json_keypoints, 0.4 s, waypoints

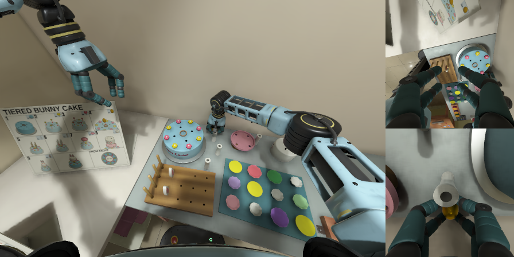R 600 -130 31, 12 -3 -99, 26 97 0, 3, tips 19 -8 130, 19 11 131, -19 12 131, -19 -11 131. L 444 232 362, -9 -16 -98, 89 -46 0, 29, tips 19 23 131, 19 -22 131, -19 -22 131, -19 23 131. Base. Camera 133 0 578, 66 -1 -75, -1 -100 0
{"right": {"points": [585.1, -126.1, 150.1, 596.6, -141.0, 31.1, 602.5, -119.0, 31.1], "thumb": [18.6, -8.2, 130.3], "index": [18.6, 10.7, 130.7], "middle": [-18.6, 12.5, 131.2], "ring": [-18.6, -11.3, 130.7]}, "left": {"points": [453.8, 251.4, 480.2, 465.3, 221.2, 362.1, 421.9, 243.5, 362.2], "thumb": [18.6, 22.6, 131.2], "index": [18.6, -22.3, 131.0], "middle": [-18.6, -22.3, 131.0], "ring": [-18.6, 22.7, 130.9]}, "base": [0.0, 0.0, 0.000]}

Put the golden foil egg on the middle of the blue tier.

{"right": {"points": [572.0, -96.7, 238.7, 583.9, -110.2, 119.6, 589.0, -90.6, 119.7], "thumb": [18.3, -5.0, 128.9], "index": [18.6, 5.4, 128.7], "middle": [-18.6, 5.6, 128.7], "ring": [-18.6, -6.6, 128.8]}, "left": {"points": [453.2, 252.0, 480.0, 464.9, 221.7, 361.9, 421.2, 244.1, 362.0], "thumb": [18.6, 22.7, 131.3], "index": [18.6, -22.9, 131.5], "middle": [-18.6, -22.9, 131.5], "ring": [-18.6, 23.0, 131.5]}, "base": [0.6, 0.5, 0.000]}
